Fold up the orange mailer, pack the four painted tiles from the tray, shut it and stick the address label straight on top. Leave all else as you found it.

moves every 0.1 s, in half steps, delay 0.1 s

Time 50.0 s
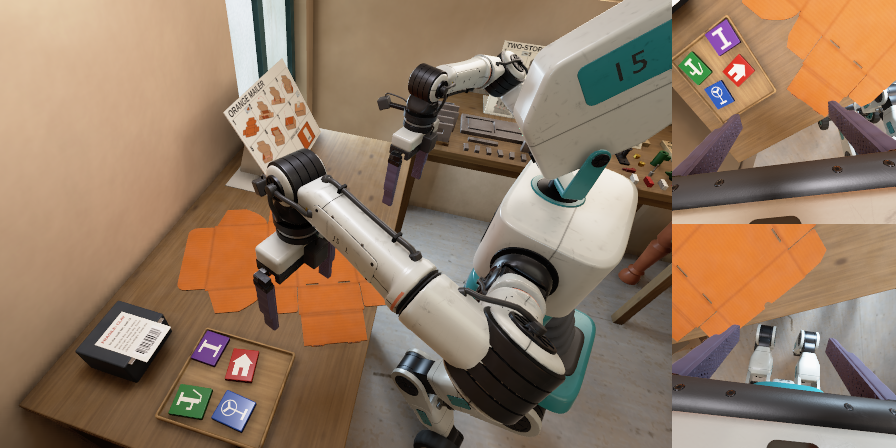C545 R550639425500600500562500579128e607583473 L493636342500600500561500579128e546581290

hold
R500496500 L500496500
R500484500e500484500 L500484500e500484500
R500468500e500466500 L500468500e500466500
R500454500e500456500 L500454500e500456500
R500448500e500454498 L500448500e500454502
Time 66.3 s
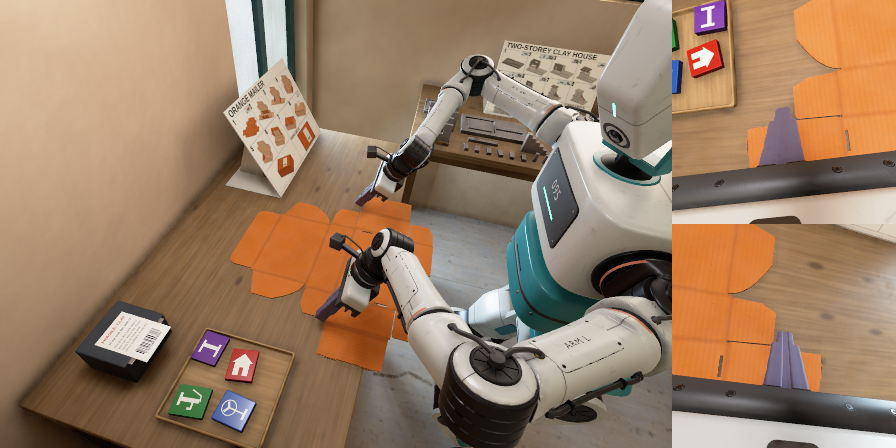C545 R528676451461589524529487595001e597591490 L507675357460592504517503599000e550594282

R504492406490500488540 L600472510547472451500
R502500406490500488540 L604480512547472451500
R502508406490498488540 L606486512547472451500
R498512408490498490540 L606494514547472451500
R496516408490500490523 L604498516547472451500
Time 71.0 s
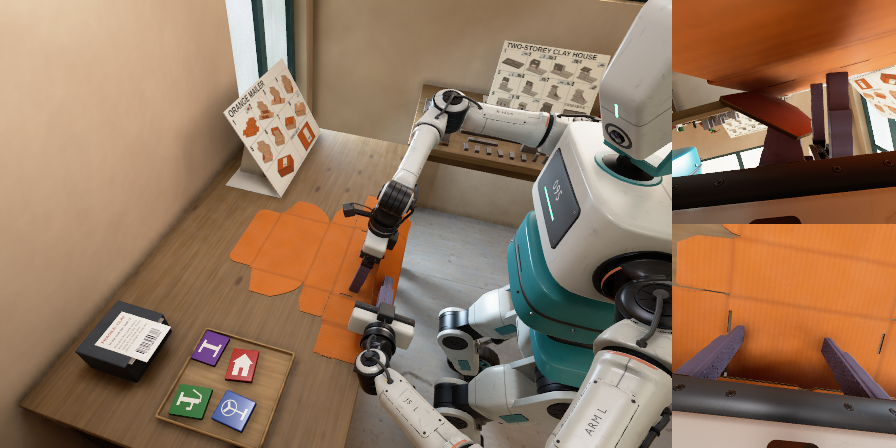C545 R527684395482598505527500596115e574601456 L543675382522526594404489526000e565623264

hold
hold
hold
hold
hold
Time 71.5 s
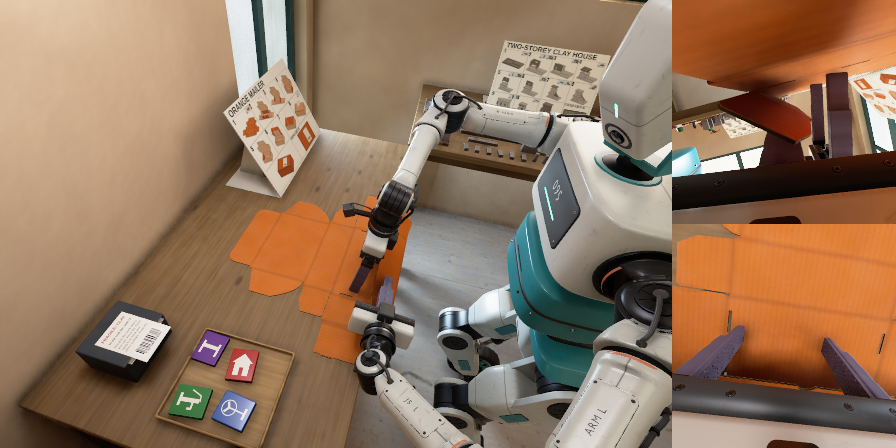C545 R527684395482598505527500596115e574601456 L543675382522526594404489526000e565623264

hold
hold
L502510498
L522490492
L546474479494500496500
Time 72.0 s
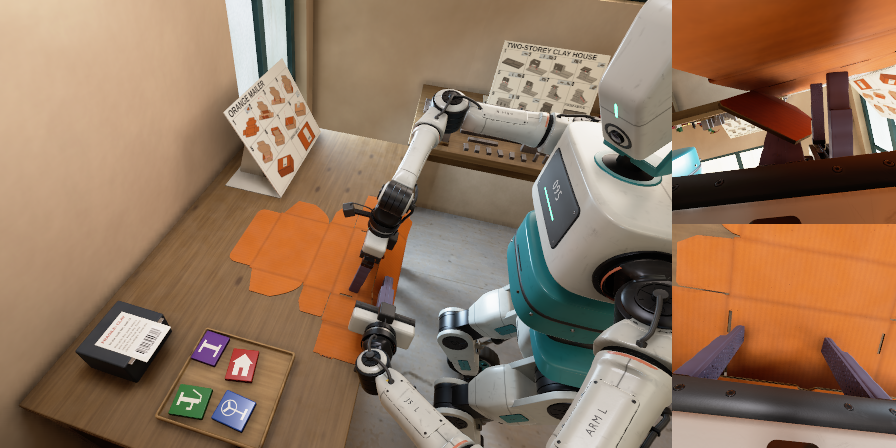C545 R527684395483598505527500596115e574601456 L545674382522527594404489526000e567622262

L569482460488500490500
L581500442480498484540
L578508424478500491500
L566512410480502498540
L540518403486502500540
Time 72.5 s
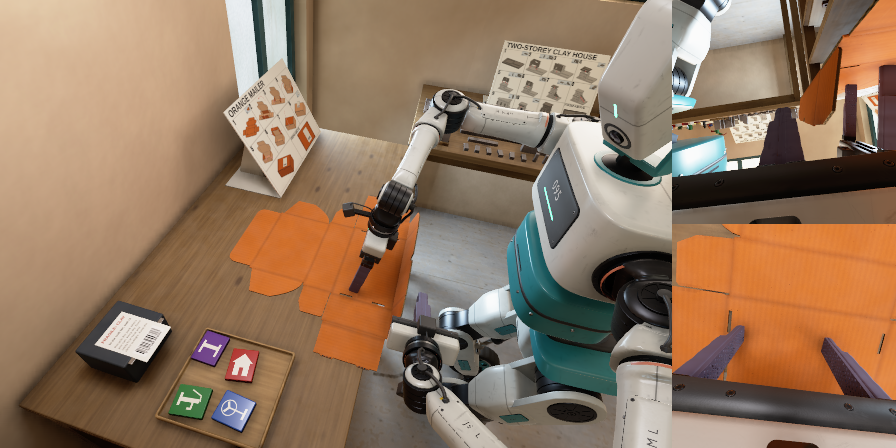C545 R527684395483598505527500596115e574601456 L564673364523541589403500525008e584611248

L514522406494502500540
L494516432500502500540
L483508464500502500538
L486504486
hold
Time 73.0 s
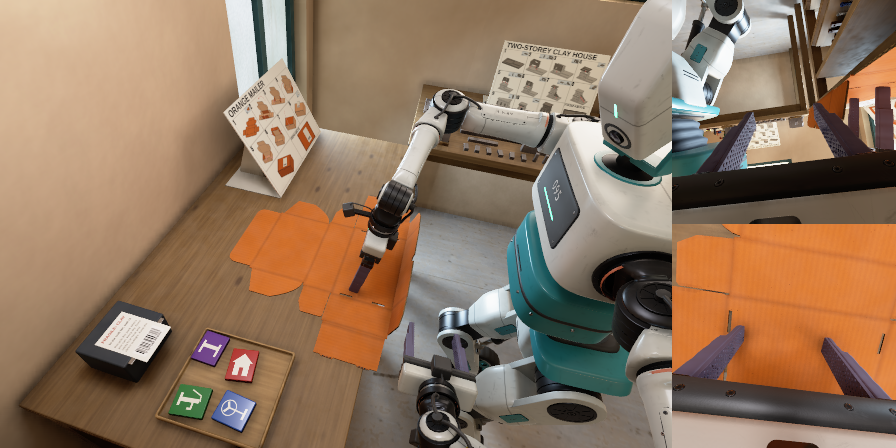C545 R527684395483598505527500596115e574601456 L564676349523543587403500526086e592607244

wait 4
L500502500
hold
hold
L498502500
hold
L496502500
L480504504
L462504511502502498500
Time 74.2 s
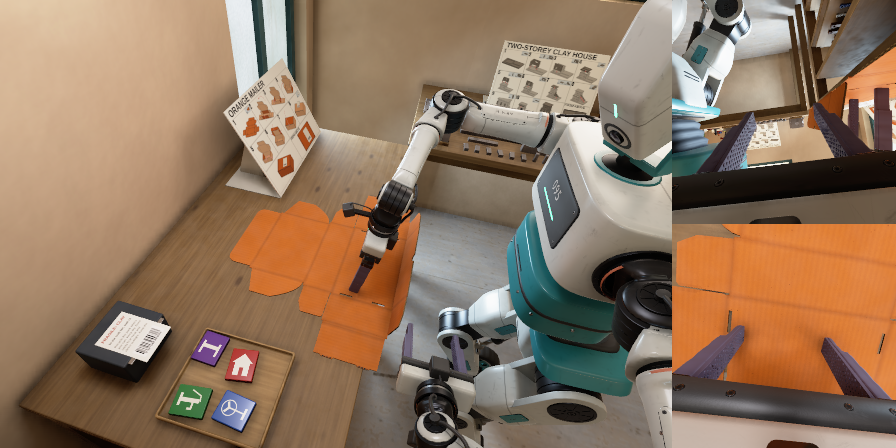C545 R527684395483598505527500596115e574601456 L562677349523543587403500526086e591608244

L450498519506502498500
L445490525508502498500e453514523
L441490539510500498500e447516529
L441494555510498498500e441522537
L459502565510500498500e445526539
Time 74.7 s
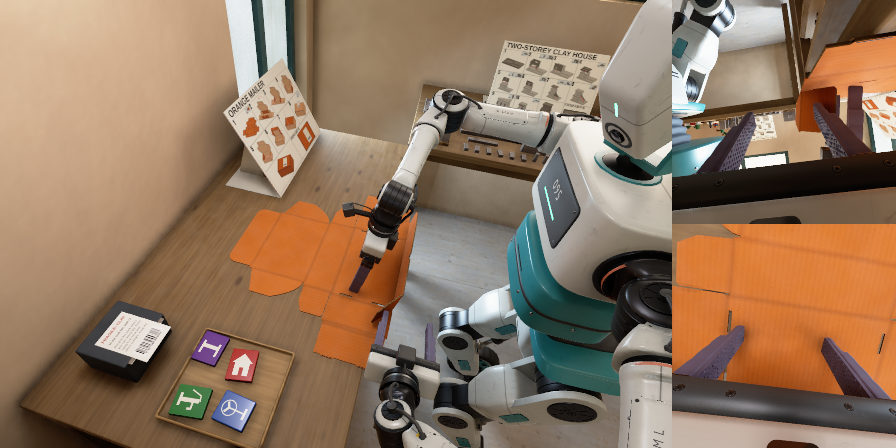C545 R527684395483598505527500596115e574601456 L549675356526536590404500528086e580612250

L478506573510500498500
L498506576506498498500
L512502570
L513502542
hold
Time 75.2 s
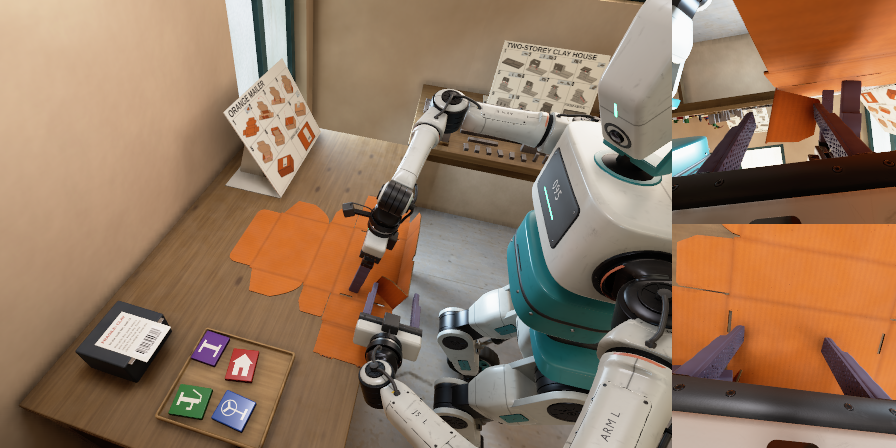C545 R527684395483598505527500596115e574601456 L547675375526531591404500528086e568618260

L500500500
L500500500500500500460
L498502500500500500460
L498502500500500500460
L500500500500500500460
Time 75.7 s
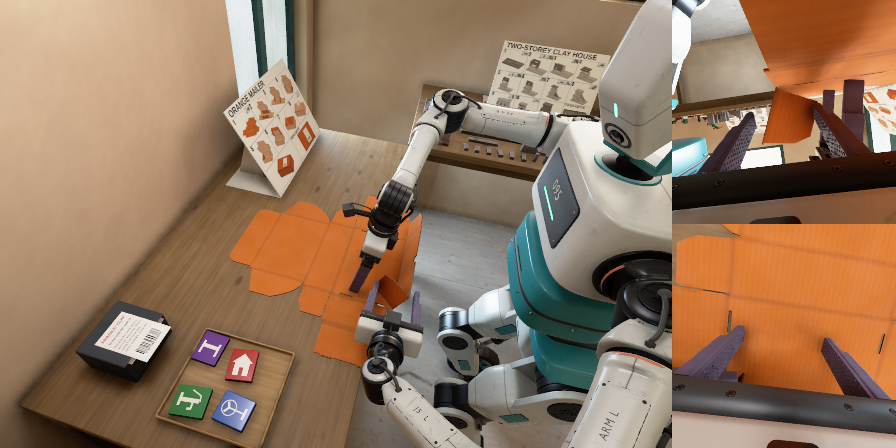C545 R527684395483598505527500596115e574601456 L547676376526531592404500527063e568619260

L500500500500500500460
L498502500500500500490
L498502500500500500470
hold
hold
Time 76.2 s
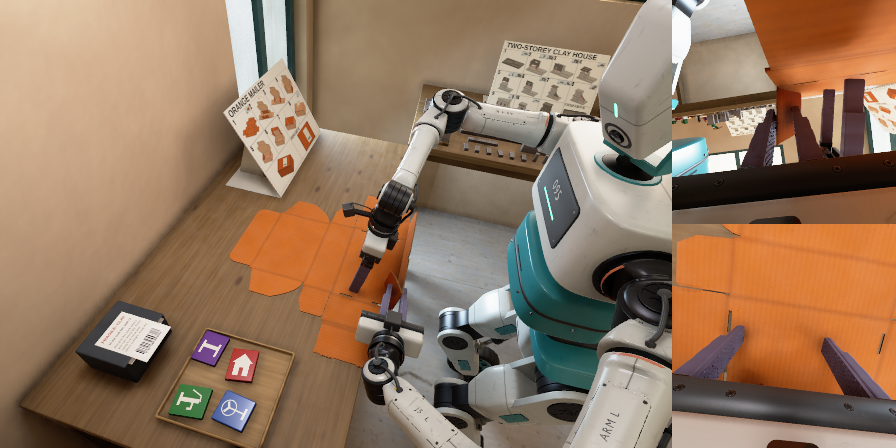C545 R527684395483598505527500596115e574601456 L548675376526531592404500527024e568619260

hold
L498502500
hold
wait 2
R508478516488520492460
R517438530478540487460
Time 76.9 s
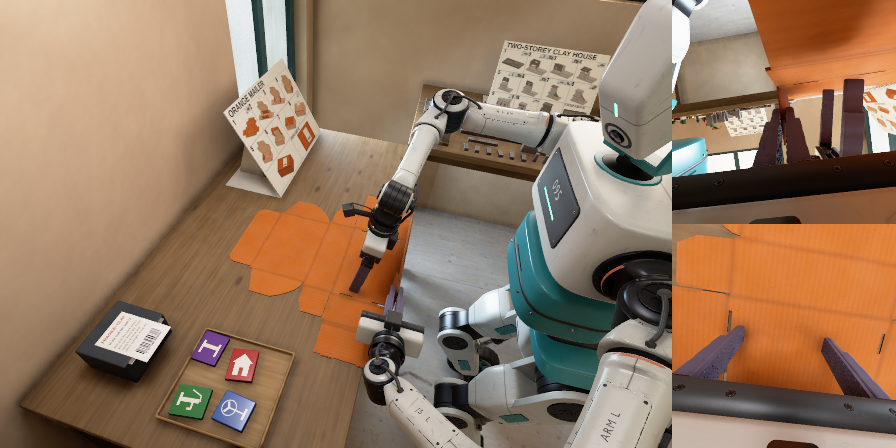C545 R527684396484599504529501596115e575600458 L548675376525531592404500527007e568619260

R523412541476548489460e532464573
R535416545476548487500e542466581
R545428555476548485500e552476587
R555440561476548485460e564486593
R563450563476548485460e576496594
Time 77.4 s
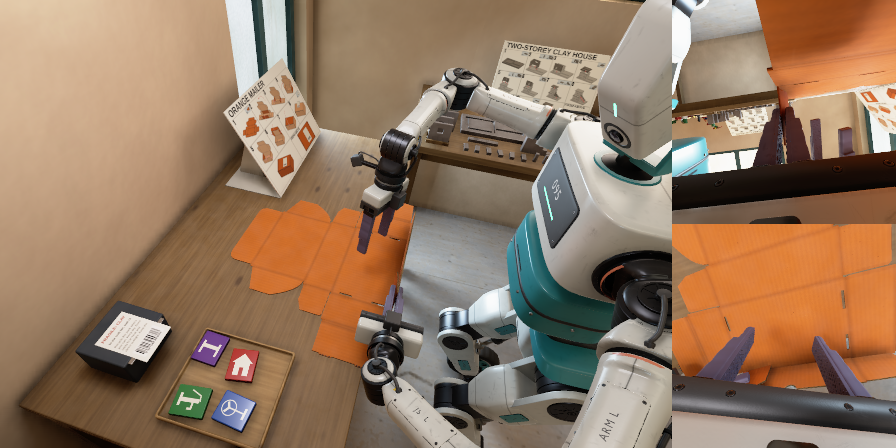C545 R535665407493599487566514574076e584594476 L547675376526530592404500527006e568619260

R569462564476548485460e588504592
R576476566476548485460e602508588
R579490564476546485460
R581506562476546485473
R579522558476548485500
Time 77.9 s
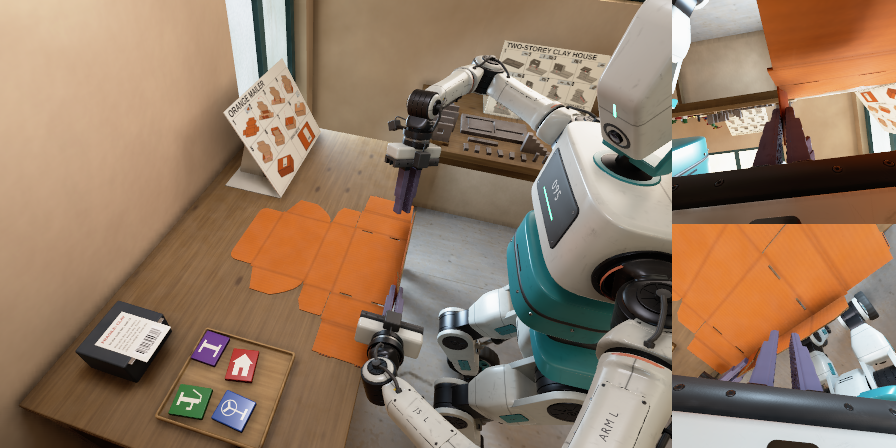C545 R557655426494593464595516528000e618597505 L547675376526530592404500527006e568619260

R573544548476548485500
R563566535476546485500
R536584513476546485500
R504586498478544487500
R470554505486526492500
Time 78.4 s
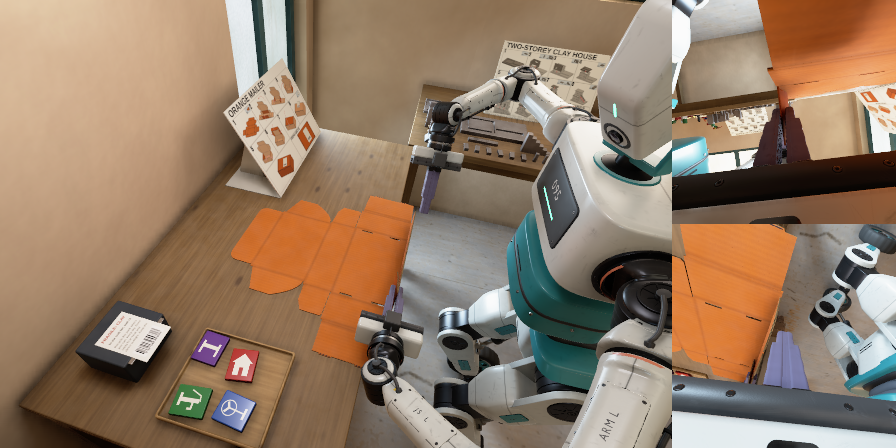C545 R572672435486583447598503480000e645606511 L547675376526530592404500527006e568619260

R444518515496508498500
R432502510e440496493
R428500498
R429500476
R439500453
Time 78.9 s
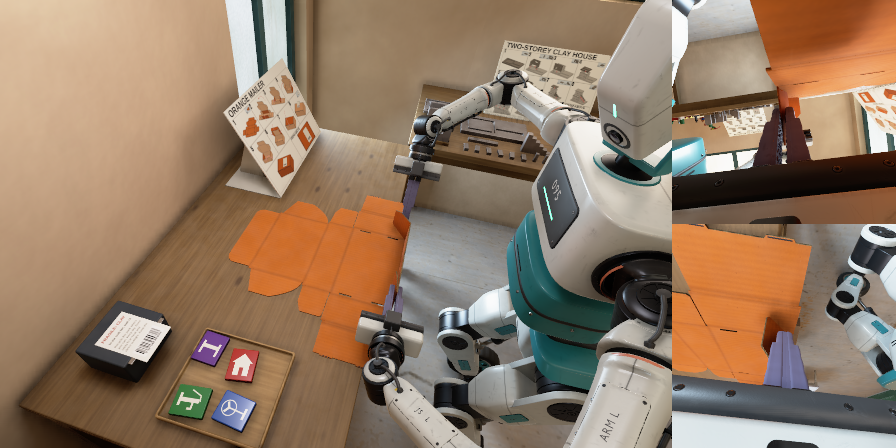C545 R556677436484582444596500473000e629607509 L547675376524531592403500526007e568619260

R457500445
R477500445
R497498442
R513498442
R525500447
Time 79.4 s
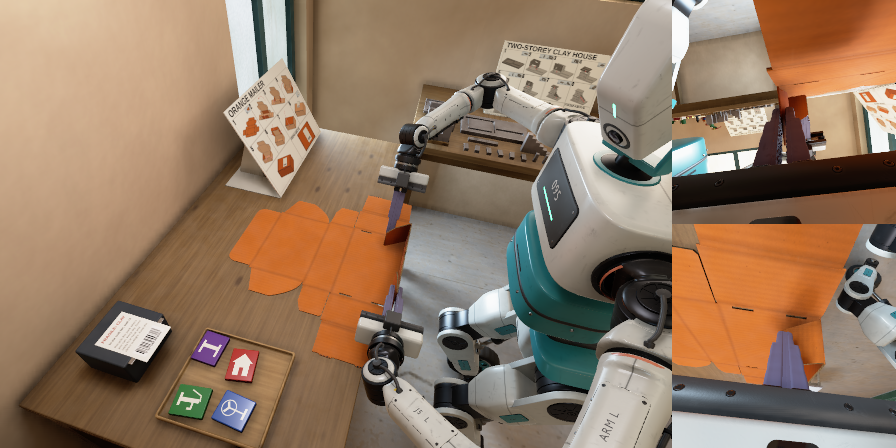C545 R549676420484582445596500472000e616607504 L547675376525531592404500527006e568619260

R531494461
R520468506
R507440550 L502502502500500502500
R502426570 L504508500502500514500
R502428572496502496540e550476517 L508514498507500528500
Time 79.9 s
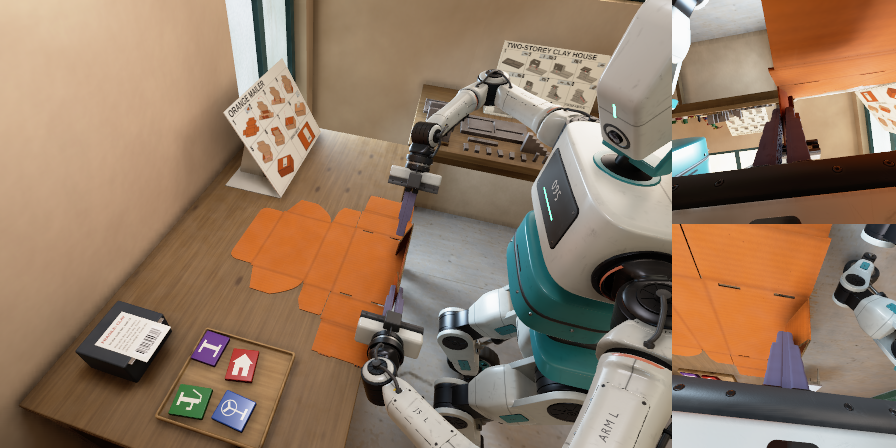C545 R554669419483582445596501472000e621605506 L547675376526530592404499527006e568619260

R500446578474510483540e554494517 L512520496509500542500
R494462588447520471540 L514524496511500550500
R480472592435524467540 L512528496511500552500
R464478587435524467500 L510528496511500550500
R446492571437524469500 L506526498509500544500
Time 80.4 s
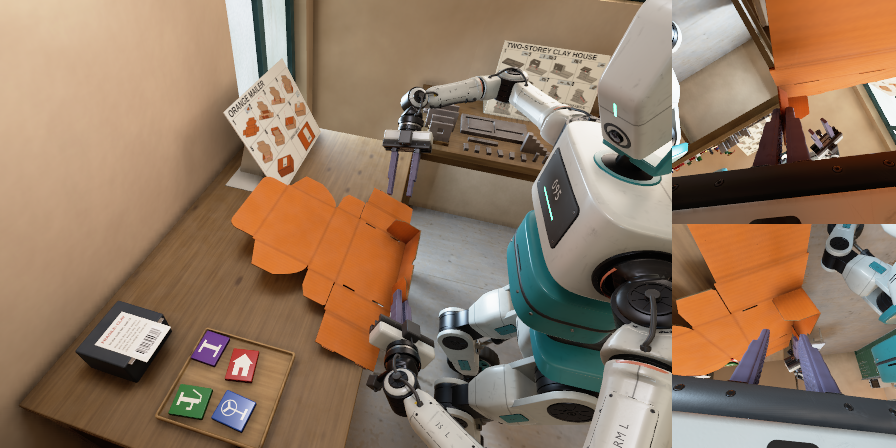C545 R552655442488562423589473464050e634606510 L551680375513528595412459524006e575623255

R429504556437524469500 L502522498507500536500
R419514536439524469500 L498514498504500520500
R414520518443524469500 L498508498500500506500
R428522508453520473500
R448518499466514481500
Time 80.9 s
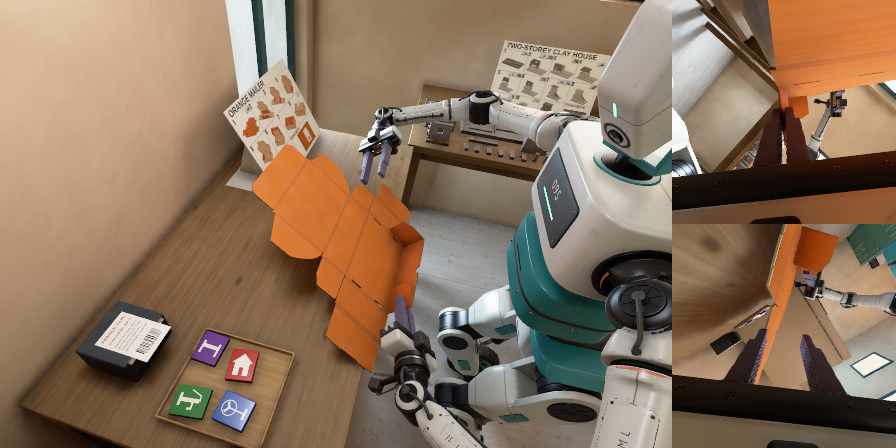C545 R533656457479513403568431475050e616622501 L552684375507524597426436521006e579627254

R470512497480508488500
R488506496
hold
hold
R489504454
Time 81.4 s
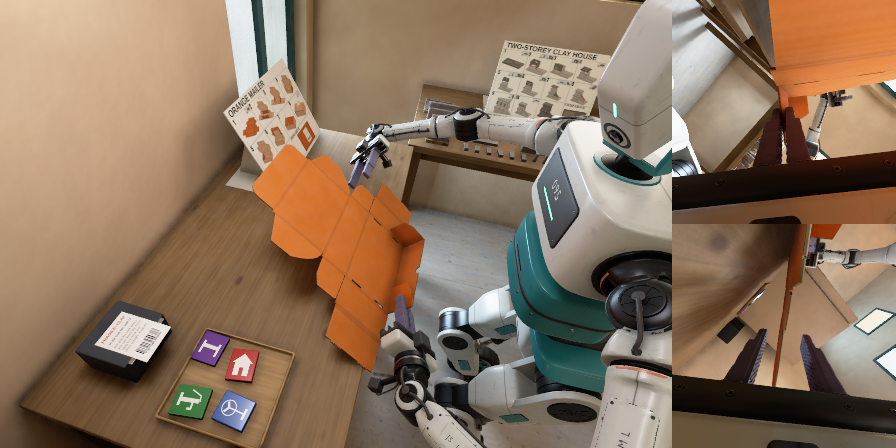C545 R526658457473499404560421484050e608629494 L552684375507524597426436521006e579627254

R480504408502498500500e504494506
R478504394504496500500
R478504400
R482504422502498500500
R489504450
